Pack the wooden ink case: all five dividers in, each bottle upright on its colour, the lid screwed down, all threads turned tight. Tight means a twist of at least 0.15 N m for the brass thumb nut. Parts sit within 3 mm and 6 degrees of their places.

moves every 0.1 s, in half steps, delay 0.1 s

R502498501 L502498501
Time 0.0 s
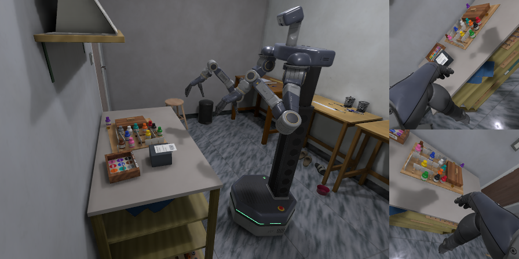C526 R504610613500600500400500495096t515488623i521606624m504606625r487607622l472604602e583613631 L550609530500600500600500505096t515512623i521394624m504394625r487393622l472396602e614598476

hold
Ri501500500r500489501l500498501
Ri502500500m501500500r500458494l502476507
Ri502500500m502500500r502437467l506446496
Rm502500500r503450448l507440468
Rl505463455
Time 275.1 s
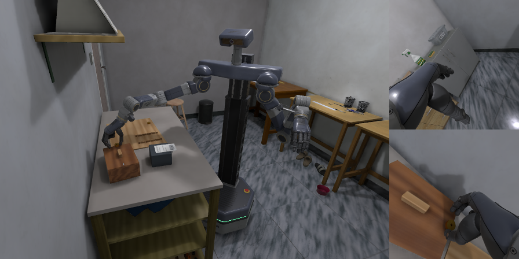C526 R396645493500600500412500453041t515518624i524574625m506574625r490540566l479539560e445607580 L624627469494598481529520594096t515512623i521394624m504394625r487393622l472396602e649647541

R491498479
R486498485t500503500
R482498490
R477498496
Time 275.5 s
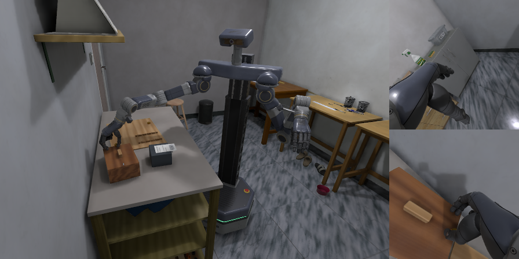C526 R394645489500600500412500453040t517519625i524574625m506574625r490540566l479539560e446605575 L624627469494598481529520594096t515512623i521394624m504394625r487393622l472396602e649647542

R475498505
R478500513t498501500
R480500520
R486500525t495499500
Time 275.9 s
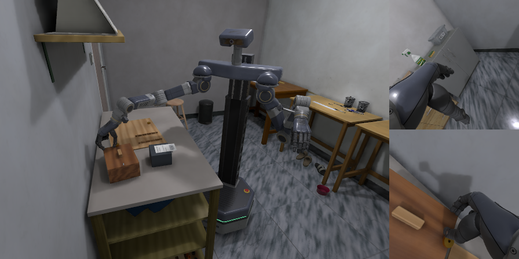C526 R389645490500600500412500453037t518522624i524574625m506574625r490540566l479539560e446604574 L625627469494598481529520594096t515512623i521394624m504394625r487393622l472396602e649647542

R494500529
R503502527t497497500
R512500526t498496500
R517498520t500497500
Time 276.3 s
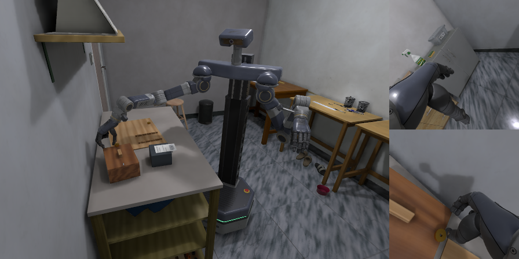C526 R389645496500600500412500453039t513520624i524574625m506574625r490540566l479539560e445606580 L624627469494598481529520594096t515512623i521394624m504394625r487393622l472396602e649647542

R522498514t501498500e497506521
R523500507t502499500e498502514
R526498501t502500500
R531500498
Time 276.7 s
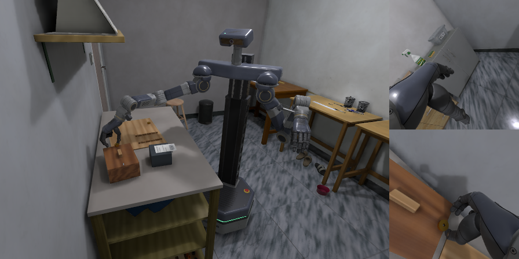C526 R393645497500600500412500453040t514519624i524574625m506574625r490540566l479539560e444607583 L624627469494598481529520594096t515512623i521394624m504394625r487393622l472396602e648647542

R535500493
R525500495
hold
hold
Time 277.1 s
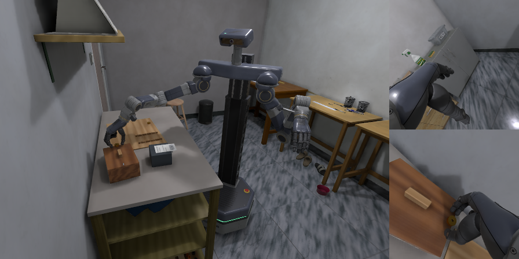C526 R398646496500600500412500453040t515519624i524574625m506574625r490540566l479539560e445609584 L624627469494598481529520594096t515512623i521394624m504394625r487393622l472396602e648647542

hold
Rt500505500i500496500m501496500
hold
Rt500505500i500496500m500496500
Rt500504500i500496500m500495500
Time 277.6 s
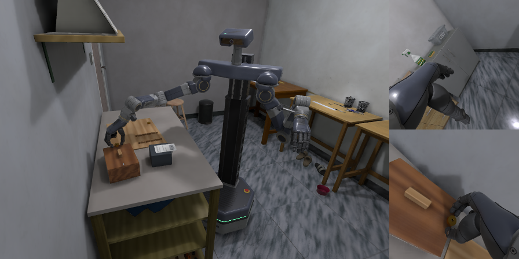C526 R398646496500600500412500453032t515523624i523570625m507570625r490540566l479539560e445609583 L624627469494598481529520594096t515512623i521394624m504394625r487393622l472396602e648647542

Rt500504500i500496500
Rt500504500i500496500m500495500
Rt500504500i500496500m500495500
Rt500504500i500496500m500495500
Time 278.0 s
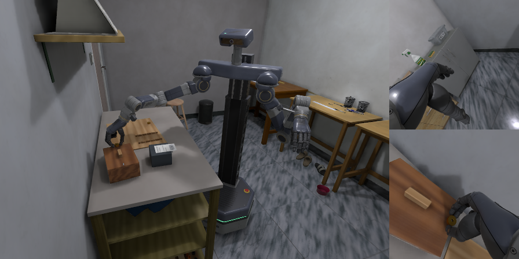C526 R398646496500600500412500453022t515528624i523565625m506564625r490540566l479539560e445609583 L624627469494598481529520594096t515512623i521394624m504394625r487393622l472396602e648647542

Rt500504500i500496500m500495500
Rt500499500i500496500m500501500
Ri500496500m500501499
Rt500505499i500499500m500497499
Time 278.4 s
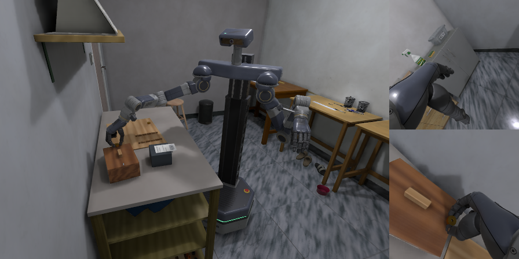C526 R398645496500600500412500453020t515528625i524561626m506563625r490540566l479539560e445609583 L624627469494598481529520594096t515512623i521394624m504394625r487393622l472396602e648647542

Rt500512497i499497498m500494498r500500498l500500498
Ri499496498m500494498r500500497
Rt501512497i499495498m499494498r500500497l501500497
Rt501513497m499493498r500500497
Rr500500497l501500498
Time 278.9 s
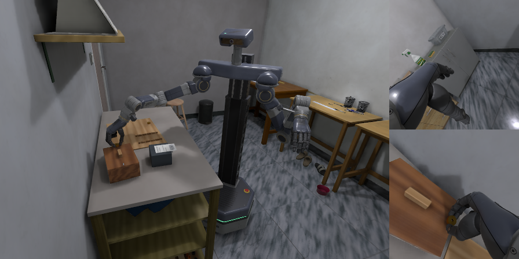C526 R398646496500600500412500453016t515530624i523561625m506561625r490540563l479539557e445609583 L624627469494598481529520594096t515512623i521394624m504394625r487393622l472396602e648647542

Rr500500497l500500498
Rr500500497l500500498
hold
Rr500501497l500501498
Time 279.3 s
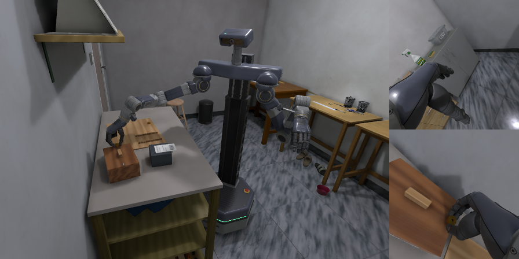C526 R398646496500600500412500453016t515530625i523561625m506561625r490540559l479539554e445609583 L624627469494598481529520594096t515512623i521394624m504394625r487393622l472396602e648647542

hold
hold
Rt500512496r499501499l500501498
hold
hold
Rr500501499
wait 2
Rt501511497m500496498r500499501l500500501
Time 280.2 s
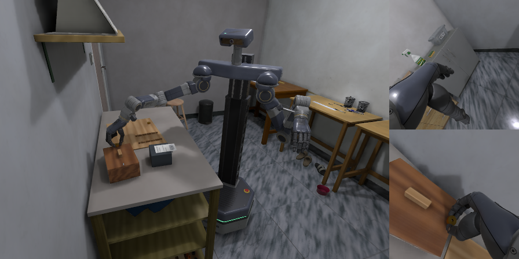C526 R398646496500600500412500453016t515530624i523561625m506561625r490542556l478541551e445609583 L624627469494598481529520594096t515512623i521394624m504394625r487393622l472396602e648647542

Rt500497500i502503500m498503500r500499502l500499502
Rt499495500i503504500m498504500r500499503
Rt497496500i505502500m501505500r500500503l501499502
Rt493499500i506498500m505504500
Rt492501500i506495500m507503500r500500502l501500502
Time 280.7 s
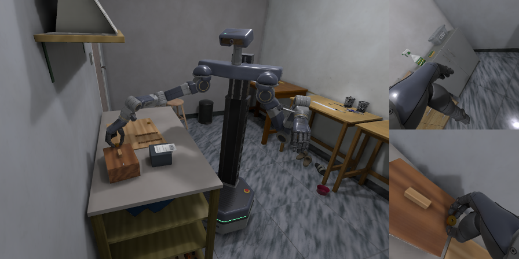C526 R398646496500600500412500453024t512526624i529564625m507566625r490541560l479540554e445609583 L624627469494598481529520594096t515512623i521394624m504394625r487393622l472396602e648647542

Rt494503500i503494500m506501500
Rt499508499i499493499m503497499
Rt505516497i494491498m499491498r500500501
Rt508520495i493490497m497488497l500500501
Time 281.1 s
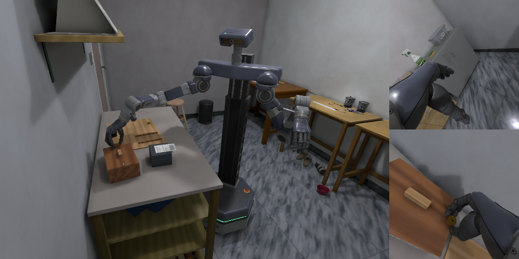C526 R398646496500600500412500453013t507532624i530556624m512564624r490541561l479540555e445609584 L624627469494598481529520594096t515512623i521394624m504394625r487393622l472396602e648647542

Rt511516496i495494498m497489497
Rt511516496m497489497
Rt511517495i495494497r500500501
Ri494494497m496490496
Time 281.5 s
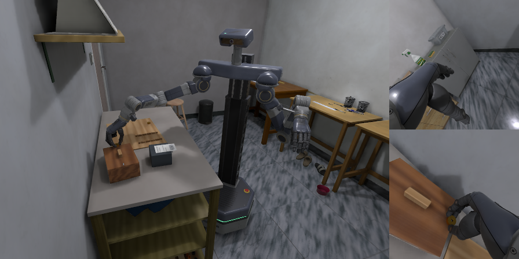C526 R398645496500600500412500453014t512531625i528557625m511562625r490541562l478540556e445609584 L624627469494598481529520594096t515512623i521394624m504394625r487393622l472396602e648647542

Rt509519494i494494497m496489496
Rt508520493i494493496m496489496
Ri495492497m496489497
Ri495492497m497489497
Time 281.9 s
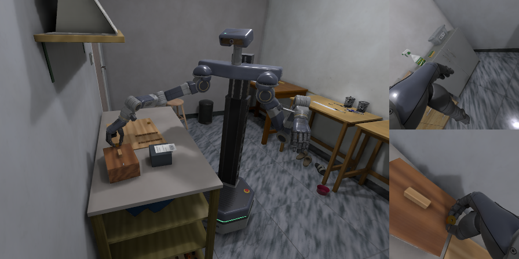C526 R398645497500600500412500453015t518531625i522562625m505559625r490541563l478540556e445609584 L624627469494598481529520594096t515512623i521394624m504394625r487393622l472396602e648647542

Rt504521493m499489497
Rt502500499i498502499m498500500
Rt502497499i500504499m496503500
Rt501496500i501505500m496504500
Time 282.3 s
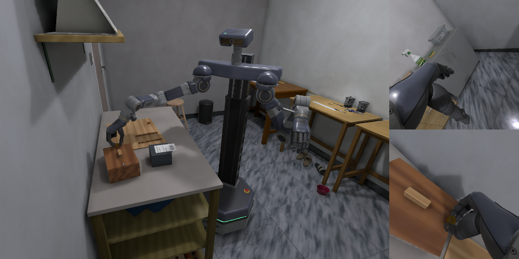C526 R398646496500600500412500453018t522529624i519565624m501559625r490541563l478540556e445609584 L624627469494598481529520594096t515512623i521394624m504394625r487393622l472396602e648647542

Rt498496500i504502500m499505500
Rt491497500i508498500m505507500
Rt487499500i511494500m510507500
Rt487501500i509492500m511506500
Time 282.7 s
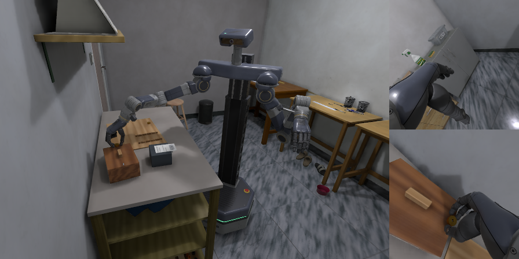C526 R398646496500600500412500453024t514526624i528564625m505566625r490541563l478540556e445609583 L624627469494598481529520594096t515512623i521394624m504394625r487393622l472396602e649647542

Rt493506500i503493500m507500500
Rt501513498i497491499m502493499
Rt507520496i493489497m498488497
Rt511517496i494492498m497487496
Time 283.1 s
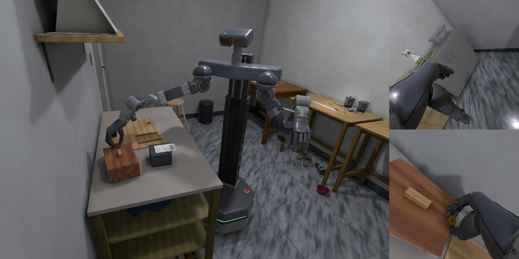C526 R398646496500600500412500453013t508531624i529556625m512564625r490541563l478540556e445609583 L624627469494598481529520594096t515512623i521394624m504394625r487393622l472396602e648647542

Rt511517496i495494498
Rt511517495
Ri495494497m496489496
Rt509519493i494494496m495489496
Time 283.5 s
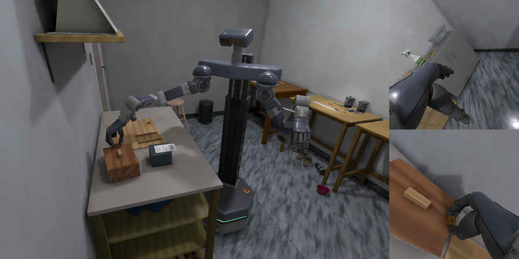C526 R398645496500600500412500453014t512531625i527558625m511563625r490541563l478540556e445609584 L624627469494598481529520594096t515512623i521394624m504394625r487393622l472396602e648647542

Rt509520493m495488496
Ri494493496m496488496
Rt507521493i495492497m497488496
Ri496491497m498488496
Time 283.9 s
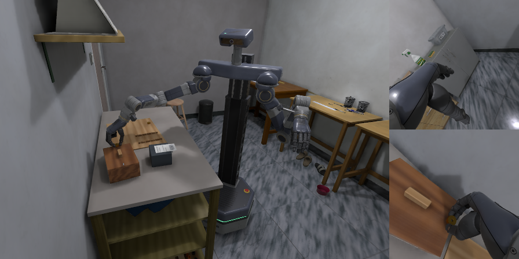C526 R398646496500600500412500453015t519530625i521562625m505559625r490541563l478540556e445609584 L624627469494598481529520594096t515512623i521394624m504394625r487393622l472396602e648647542

Rt502501500i498501500m497499501
Rt501498500i500503500m496502501
Rt501496500i501505500m496504501
Rt500497500i502503500m498504500
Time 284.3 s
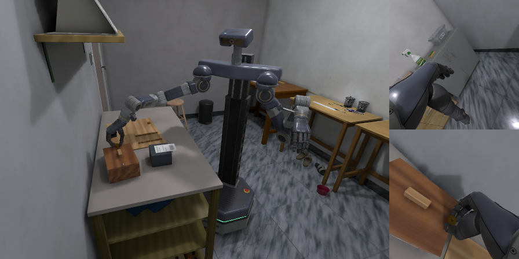C526 R398646496500600500412500453019t522528625i519566625m500559626r490541563l478540556e445609583 L624627469494598481529520594096t515512623i521394624m504394625r487393622l472396602e648647542

Rt494497500i506500500m503506500
Rt488499500i510495500m508507500
Rt486501500i511492500m511506500
Rt490503499i506492499m509503499
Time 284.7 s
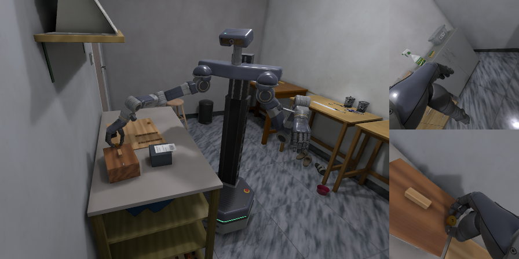C526 R398646496500600500412500453024t511526625i530563625m507567626r490541563l478540556e445609583 L624627469494598481529520594096t515512623i521394624m504394625r487393622l472396602e648647542

Rt498510498i500492498m504496498
Rt505517497i494490498m500490498
Rt508520495i493489497m498488497
Rt511516496i495494498m497489497
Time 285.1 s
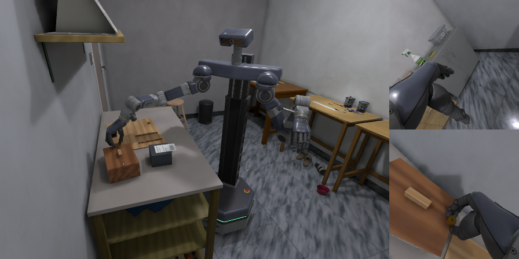C526 R398645496500600500412500453012t508532624i529555625m512563625r490541563l478540556e445609584 L624627469494598481529520594096t515512623i521394624m504394625r487393622l472396602e648647542

Ri495494498
Rt511517495i495495497m497489496
Rt510518494i494494497m496489496
Rm495489496
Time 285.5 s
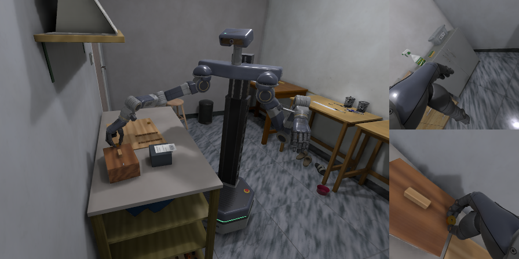C526 R398645496500600500412500453014t513531625i526559625m510562625r490541563l478540556e445609584 L624627469494598481529520594096t515512623i521394624m504394625r487393622l472396602e648647542

Rt508520493i494493497
Ri495492497m497489497
Rt506521493i495492496m498489497
Rm498489497
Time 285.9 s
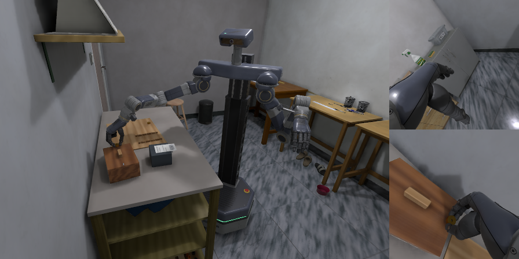C526 R398645497500600500412500453014t519531625i521562625m504558625r490541563l478540556e445609584 L624627469494598481529520594096t515512623i521394624m504394625r487393622l472396602e648647542

Rt502499499i498502499m497500500
Rt501496500i500505500m496504501
Ri501505500
Rt497496500i505502500m500506500
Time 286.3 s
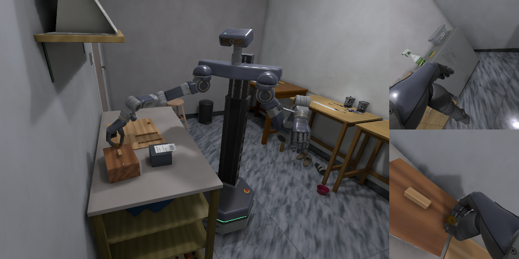C526 R398646496500600500412500452021t522528625i520567625m500560626r490541563l478540556e445609583 L624627469494598481529520594096t515512623i521394624m504394625r487393622l472396602e648647542

Rt491498500i509497500m506507500
Rt486500500i511493500m511507500
Rt487502500i508492500m511505500
Rt495507499i502492499m506499499
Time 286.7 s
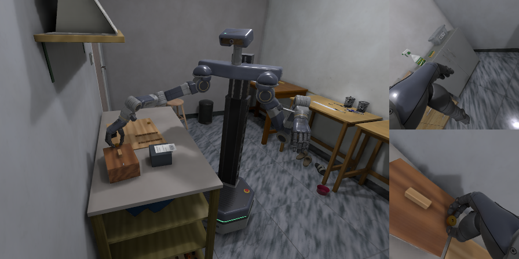C526 R398646496500600500412500453023t508527625i531561625m510568626r490541563l478540556e445609583 L624627469494598481529520594096t515512623i521394624m504394625r487393622l472396602e648647542

Rt503514497i496491498m501492498
Rt508520495i493489497m498488497
Rt511517496i495493498m497488496
Ri495494498
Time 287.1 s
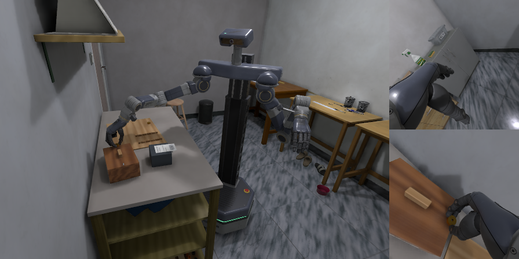C526 R398646496500600500412500453014t510531624i529556625m512563625r490541563l478540556e445609584 L624627469494598481529520594096t515512623i521394624m504394625r487393622l472396602e648647542

Rt510517495m497489496
Rt510518494i495494497m496489496
Rt509519494i494494497m495489497
Rt509520493m495488496
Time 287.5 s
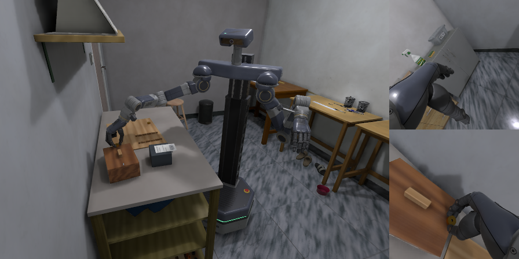C526 R398645496500600500412500453016t514530625i526559625m509562625r490541563l478540556e445609584 L624627469494598481529520594096t515512623i521394624m504394625r487393622l472396602e648647542

Ri494493497m496488496
Rt506521493m497488496
Ri496491496m498488496
Rt501500499i498502499m497498500
